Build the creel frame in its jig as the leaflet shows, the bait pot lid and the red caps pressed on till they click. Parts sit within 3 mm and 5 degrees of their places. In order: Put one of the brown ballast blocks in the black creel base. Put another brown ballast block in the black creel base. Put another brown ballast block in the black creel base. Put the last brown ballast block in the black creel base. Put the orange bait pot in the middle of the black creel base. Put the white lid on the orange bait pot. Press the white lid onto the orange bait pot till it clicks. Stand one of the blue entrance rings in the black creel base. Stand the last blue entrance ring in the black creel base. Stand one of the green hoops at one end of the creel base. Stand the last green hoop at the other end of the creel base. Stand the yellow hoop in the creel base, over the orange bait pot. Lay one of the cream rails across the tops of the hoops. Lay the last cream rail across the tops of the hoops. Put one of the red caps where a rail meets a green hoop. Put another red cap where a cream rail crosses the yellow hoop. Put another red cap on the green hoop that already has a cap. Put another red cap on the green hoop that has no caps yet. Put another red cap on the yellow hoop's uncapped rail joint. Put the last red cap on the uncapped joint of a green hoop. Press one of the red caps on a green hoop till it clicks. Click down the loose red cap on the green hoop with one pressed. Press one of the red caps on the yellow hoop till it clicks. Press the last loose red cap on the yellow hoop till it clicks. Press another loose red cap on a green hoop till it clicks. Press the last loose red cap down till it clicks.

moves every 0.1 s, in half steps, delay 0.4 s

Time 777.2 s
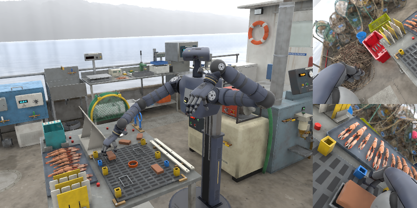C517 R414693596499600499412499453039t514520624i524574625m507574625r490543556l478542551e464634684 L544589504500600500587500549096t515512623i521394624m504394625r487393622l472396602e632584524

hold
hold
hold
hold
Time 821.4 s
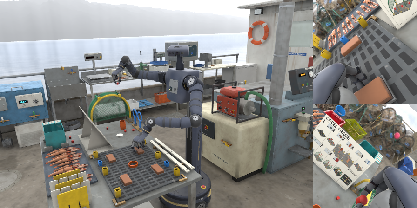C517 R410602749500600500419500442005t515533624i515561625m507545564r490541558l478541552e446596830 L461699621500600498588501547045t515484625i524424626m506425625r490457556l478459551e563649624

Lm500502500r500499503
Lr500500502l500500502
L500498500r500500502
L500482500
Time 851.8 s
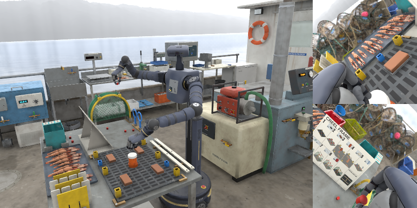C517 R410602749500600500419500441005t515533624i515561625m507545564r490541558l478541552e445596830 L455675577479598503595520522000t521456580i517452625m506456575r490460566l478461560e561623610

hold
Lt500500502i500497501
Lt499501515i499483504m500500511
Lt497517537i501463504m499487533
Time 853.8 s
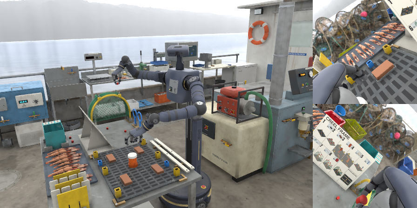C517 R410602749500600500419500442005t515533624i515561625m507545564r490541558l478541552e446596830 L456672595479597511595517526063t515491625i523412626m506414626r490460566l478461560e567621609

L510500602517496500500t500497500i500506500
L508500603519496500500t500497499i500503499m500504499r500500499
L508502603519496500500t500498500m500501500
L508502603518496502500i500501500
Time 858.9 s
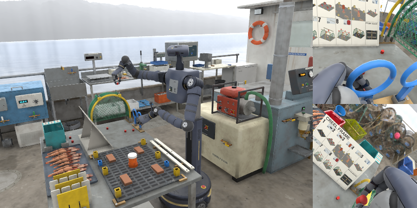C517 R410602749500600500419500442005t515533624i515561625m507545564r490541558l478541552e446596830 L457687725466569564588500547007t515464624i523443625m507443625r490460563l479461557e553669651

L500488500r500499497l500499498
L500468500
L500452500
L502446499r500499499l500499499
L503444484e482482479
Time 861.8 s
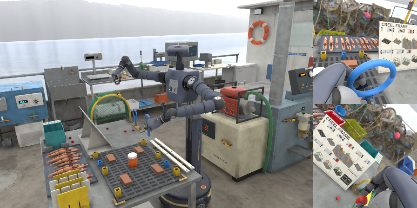C517 R410602749500600500419500441005t515533624i515561625m507545564r490541558l478541552e446596830 L481657622466569564588500547007t515464624i523443625m507443625r490457556l478458551e598614611

L554516410
L555522414
L555524414
L550534424
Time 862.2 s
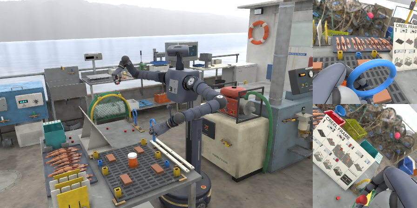C517 R410602749500600500419500441005t515533624i515561625m507545564r490541558l478541552e446596830 L490658603466569564588500547007t515464624i523443625m507443625r490457556l478458551e601612611

L539550440
L523558462
L509552484
L503534497
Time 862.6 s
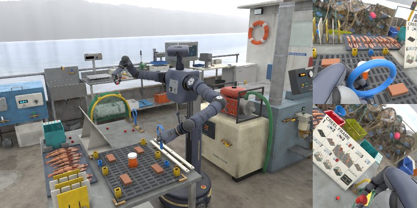C517 R410601749500600500419500441005t515533624i515561625m507545564r490541558l478541552e446596830 L503663581466569564588500547007t515464624i523443625m507443625r490457556l478458551e599615611

L501514502
hold
hold
L500500500
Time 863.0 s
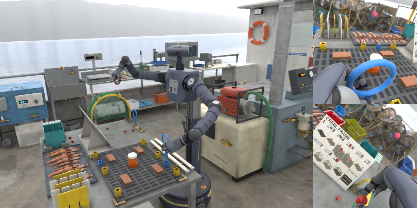C517 R410602749500600500419500442005t515533624i515561625m507545564r490541558l478541552e446596830 L509674572466569564588500547007t515464624i523443625m507443625r490457556l478458551e593622612

L500506500498500501500
L503516503495500504500
L504522505
L503524501499500503500
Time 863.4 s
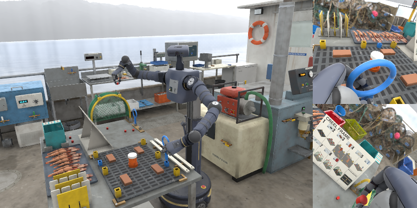C517 R410602749500600500419500442005t515533624i515561625m507545564r490541558l478541552e446596830 L509676572466569564588500547007t515464624i523443625m507443625r490457556l478458551e593623612

L500518500
hold
hold
hold
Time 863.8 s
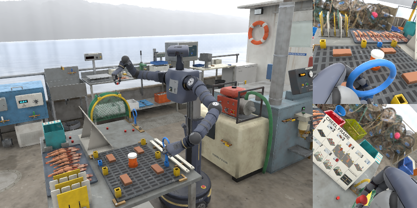C517 R410602749500600500419500441005t515533624i515561625m507545564r490541558l478541552e446596830 L509679573465570563588502547007t515464624i523443625m507443625r490457556l478458551e593624612

hold
L500500500
L500506500500502500500
L500518500
L498526501
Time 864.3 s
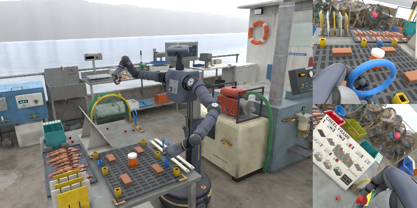C517 R410602749500600500419500441005t515533624i515561625m507545564r490541558l478541552e446596830 L509681573465570563588502547007t515464624i523443625m507443625r490457556l478458551e592626613

L498526501
L501518502
hold
L501504502t501480492m498513494
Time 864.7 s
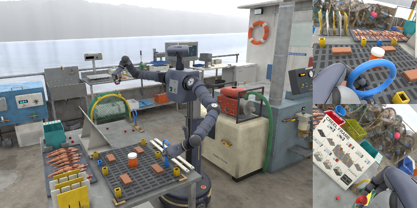C517 R410602749500600500419500441005t515533624i515561625m507545564r490541558l478541552e446596830 L509683573466570563589503546007t515464624i523443625m507443625r490457556l478458551e591627613

hold
hold
Lt500489497i499505498m500506497
Lt501500500i500499500m501500500
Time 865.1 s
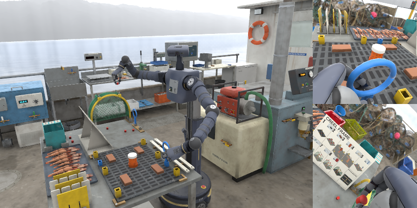C517 R410601749500600500419500441005t515533624i515561625m507545564r490541558l478541552e446596830 L509686573465570563589503546007t516464624i523443625m507443625r490457556l478458551e589629613

Lt500501500i500498500m501498500
Lt500502500i500497500m501497500
Lt500503500i500496500m500496500
Lt500508500i500493500m500491500r500501502l500501501
Lt500509500i500491500m500490500r501503503l501503503
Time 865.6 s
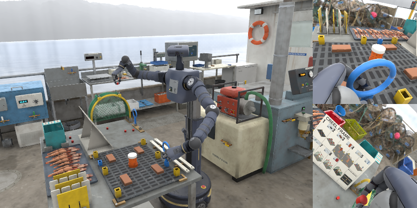C517 R410602749500600500419500442005t515533624i515561625m507545564r490541558l478541552e446596830 L509686573465570563589503546008t515465624i523442625m505443625r490457556l478458551e589629613

Lr500502506l500501504
Lr500501504l501501503
Lr500500503l500499504
Lr500500502l501501504
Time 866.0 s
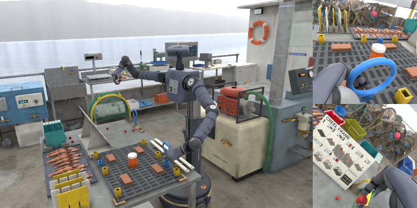C517 R410602749500600500419500442005t515533624i515561625m507545564r490541558l478541552e446596830 L509687573466570563589502546018t516470624i523437625m506437626r490458556l478458551e589629613

Lr500500502l501501504
L500500500r500500502
Lr500500502
L505490490r500500502
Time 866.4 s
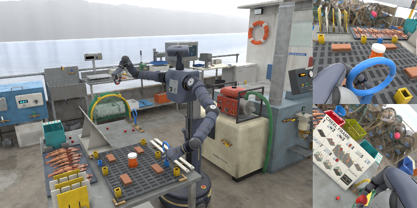C517 R410602749500600500419500442005t515533624i515561625m507545564r490541558l478541552e446596830 L509687573466570563589502546031t515476624i523430625m506430626r490460562l478460556e589629613

L514472474e491482492
L522456461
L526446453
L522438452
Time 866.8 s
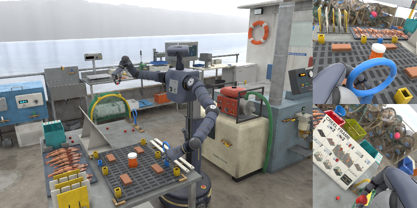C517 R410602749500600500419500441005t515533624i515561625m507545564r490541558l478541552e446596830 L509687573466570563589502546032t515476624i523430625m506430626r490460564l479461559e589629613

L513426458
L492418477
L464414506
L444418534
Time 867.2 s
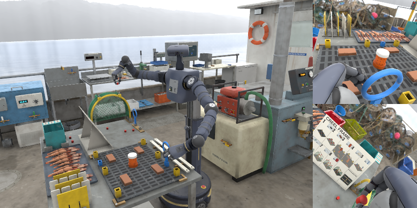C517 R410602749500600500419500441005t515533624i515561625m507545564r490541558l478541552e446596830 L513678565465570563589503546032t515476624i523430625m506430626r490460566l479461560e586625611

L439428557502500499500
L444450576e548472505
L451474591e551470506
L458492601
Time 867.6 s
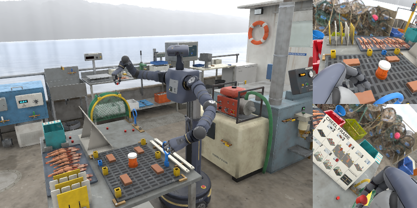C517 R410602749500600500419500442005t515533624i515561625m507545564r490541558l478541552e446596830 L511661560466570563589502546032t515476624i523430625m506430626r490460566l479461560e585619609

L462498606
L465502607500500500500
L465502607
L464502605
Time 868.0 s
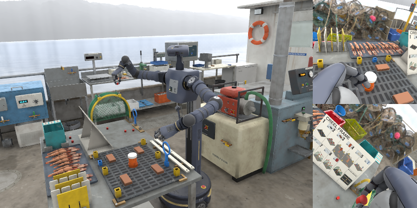C517 R410602749500600500419500442005t515533624i515561625m507545564r490541558l478541552e446596830 L499650576466570563589502546032t515476624i523430625m506430626r490460566l479461560e594613610

L462504606502500499500
L464502605
L464502605
L464502605
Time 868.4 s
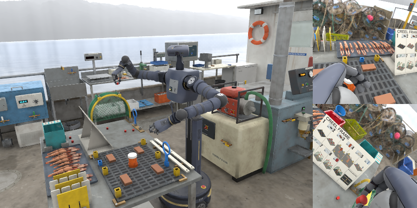C517 R410601749500600500419500442005t515533624i515561625m507545564r490541558l478541552e446596830 L491650599466570563589502546032t515476624i523430625m506430626r490460566l479461560e601609611

L462502606
L462502606e459518491
L464502605e451530493
L464502605499500498500e444542496
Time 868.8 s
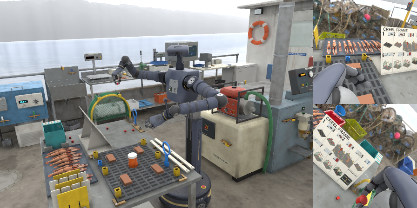C517 R410602749500600500419500442005t515533624i515561625m507545564r490541558l478541552e446596830 L483651622466570563589501546032t515476624i523430625m506430626r490460566l479461560e600610611

L464506605501500497500
L464502603
L464502603
L462502604
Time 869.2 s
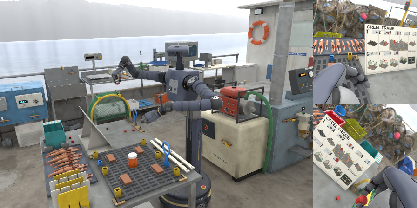C517 R410602749500600500419500442005t515533624i515561625m507545564r490541558l478541552e446596830 L475651645466570563589501546032t515476624i523430625m506430626r490460566l479461560e592615609

L464502605
L464502605e404558539
L464502605e400550547
L464502605e401548557
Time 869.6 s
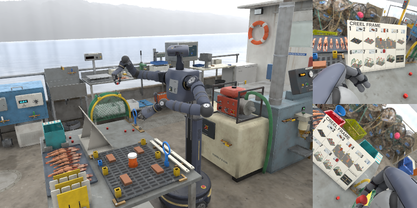C517 R410602749500600500419500442005t515533624i515561625m507545564r490541558l478541552e446596830 L467652668467569564589500546032t515476624i523430625m506430626r490460566l479461560e576627611

L464502605e404544567
L465504607e408538572
L467508607e415532578
L474518604e432532580
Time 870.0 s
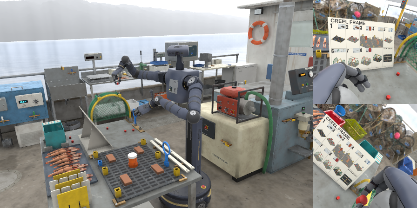C517 R410602749500600500419500442005t515533624i515561625m507545564r490541558l478541552e446596830 L459652691467569564589500546032t515476624i523430625m506430626r490460566l479461560e555641619

L483536599e453534579
L498554585e479538568
L512570566e505542553
L519570542500500500500e521538535
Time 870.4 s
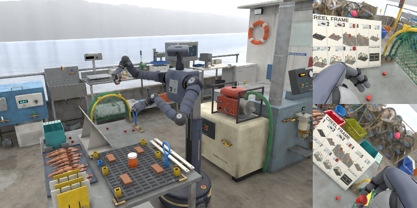C517 R410602749500600500419500442005t515533624i515561625m507545564r490541558l478541552e446596830 L451653714467569564589500546032t515476624i523430625m506430626r490460566l479461560e535649635

L519554523e524526519
L514534510
hold
hold
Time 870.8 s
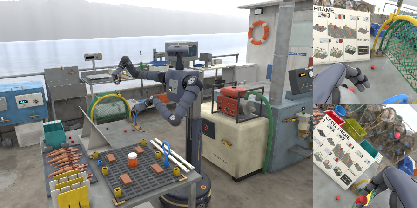C517 R410602750500600500419500442005t515533624i515561625m507545564r490541558l478541552e446596830 L450664733467569564589500546032t515476624i523430625m506430626r490460566l479461560e530657649

L500500500
L500500500
L496506506t500499500m500501500
L487518517t500493499i500503500m500504499r500500499l500500499
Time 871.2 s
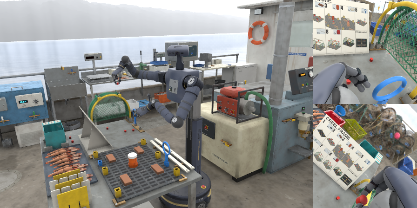C517 R410601749500600500419500441005t515533624i515561625m507545564r490541558l478541552e446596830 L453672737467569564589500546032t515476624i523430625m506430626r490460566l479461560e534661652

L478532529499498498500t500497500m500504500r500500501l500499500
L474540536t500495499m500503499r500499500
L473542539500498500500t501488497i500506499m500506498r500499498l500500498e486508539
L476540536t500498500i500501500m500501500r500499500l500501500
L482532527t500494498i500503499m500503499r500500499l500500499
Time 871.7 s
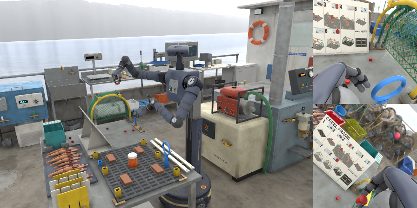C517 R410602749500600500419500441005t515533624i515561625m507545564r490541558l478541552e446596830 L452673737467569564589500546031t515476624i523430625m506430626r490460566l479461560e533662654

L488524521t499507502i500498501m500497502r500500502l500500501
L494514513m500497501
hold
L500500500
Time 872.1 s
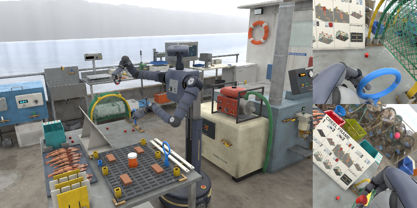C517 R410602749500600500419500442005t515533624i515561625m507545564r490541558l478541552e446596830 L446683746466570563588500547014t516465623i523436625m506437624r490459564l479461558e531664663

hold
Lt500501500
hold
Lt500495500i500505500m500504500
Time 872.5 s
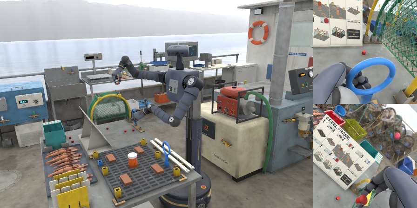C517 R410602749500600500419500441005t515533624i515561625m507545564r490541558l478541552e446596830 L444687749466570563588500547023t515472624i523434626m506433625r490459566l478461559e530665666

Li500506500m500505500
Lt500495500i500506500m500505500
Lt500495500i500506500m500505500
Lt500496500i500506500m500505500
Lt500495500i500507500m500505500
Lt500499499i500503499m500501499
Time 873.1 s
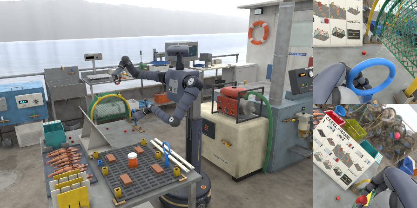C517 R410602749500600500419500442005t515533624i515561625m507545564r490541558l478541552e446596830 L444687749466570563588500547016t515468624i523439626m506437625r490459566l478461559e530665666

Lt501489497i499505498m500504498r500500499
Lt502480493i498508496m500507496r500500497l501500497
Lt503475490i497512495m499510495
Lm499510495r500500497
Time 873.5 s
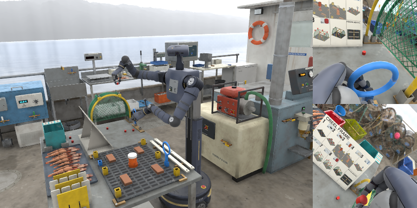C517 R410602749500600500419500442005t515533624i515561625m507545564r490541558l478541552e446596830 L444686749466570563588500547009t515467625i524443627m506442626r490459566l478461559e530665666

Li497514495m499511495r500500497l501499498
Ll501499498
Lr500500497l500500498
Lt503477491r500500497l500500498
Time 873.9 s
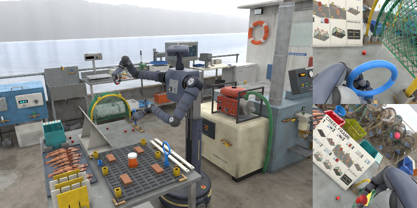C517 R410602749500600500419500442005t515533624i515561625m507545564r490541558l478541552e446596830 L444687749466570563588500547007t515464624i523443626m506442625r490459563l479461557e530665666

L500496500
L500478500r500499497l500499498
L500458500
L502446499e478484493
L504442492r499499499l500499499
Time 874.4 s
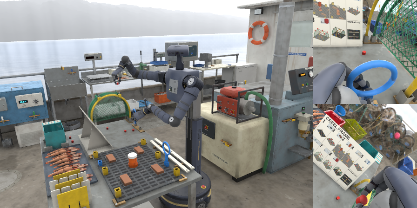C517 R410602749500600500419500442005t515533624i515561625m507545564r490541558l478541552e446596830 L444687749466570563588500547007t515464624i523444626m506442625r490459559l479460554e530665666

L511442469495500498500
L519446438490500495500
L530460416487502494500e507472428
L534476402487502492500e518468418
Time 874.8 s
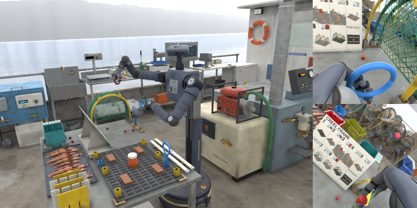C517 R410602749500600500419500442005t515533624i515561625m507545564r490541558l478541552e446596830 L444677749466570563588500547007t515464624i523443626m506442625r490459557l479459552e528663665

L536482397484502491500e527468417
L536482397484502491500e534466421
L535484397484500491500e539462421
L535484397484500491500e542458424
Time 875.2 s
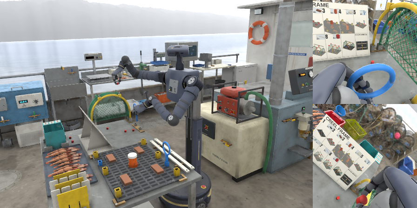C517 R410602749500600500419500442005t515533624i515561625m507545564r490541558l478541552e446596830 L449668735469575558588500547006t515464624i523444626m506442625r490458557l478458551e527658656

L535484397485502493500e547458429
L535484399485502493500e553454431
L534482402485502493500
L531484411487500492500
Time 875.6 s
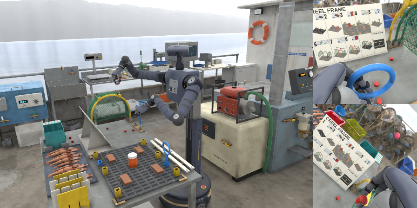C517 R410602749500600500419500441005t515533624i515561625m507545564r490541558l478541552e446596830 L457664712474584548588500547006t515464624i523444626m506443625r490458557l478458551e534651638

L525488432489500493500
L516492454492500496500
L507496477
L502500493499500498500
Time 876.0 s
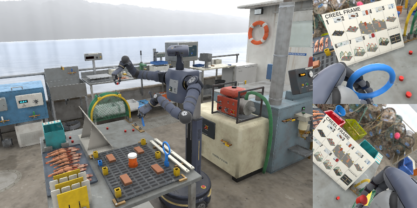C517 R410602749500600500419500441005t515533624i515561625m507545564r490541558l478541552e446596830 L465661689480590539589500546006t515464624i523444626m506443625r490458557l478458551e545641623

L500500500
hold
B501500501
B510500508
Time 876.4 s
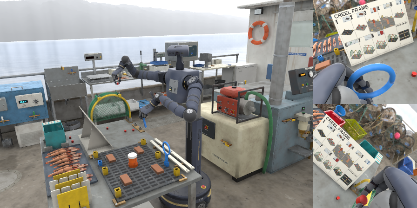C517 R410602749500600500419500442005t515533624i515561625m507545564r490541558l478541552e446596830 L468660681482592535589500546006t515464624i523444626m506443625r490458557l478458551e552636618

B525500522
L496504493 B539501535
R487508486 B546502541
R490506484 B544502538
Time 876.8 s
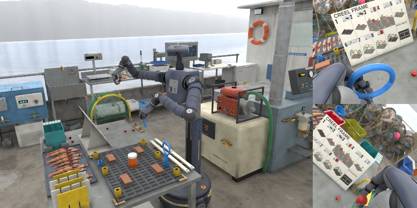C517 R410601749500600500419500441005t515533624i515561625m507545564r490541558l478541552e445596830 L468660681482592535589500546006t515464624i523444626m506443625r490458557l478458551e552636618

L501500497 B533501527
B516500512
R516490522 L512490517 B503500499
L515492520m500509496r500499499 B499500488
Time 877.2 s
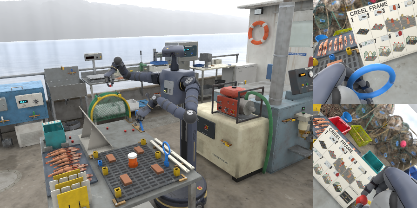C517 R396602723500600500426500433005t515533624i515561625m507545564r490541558l478541552e426596811 L460660661479592533583499555006t515464624i523444626m506443625r490458557l478458551e552636609

B499500477
R501500502 B499500467
L486506490 B500500459
B501500451
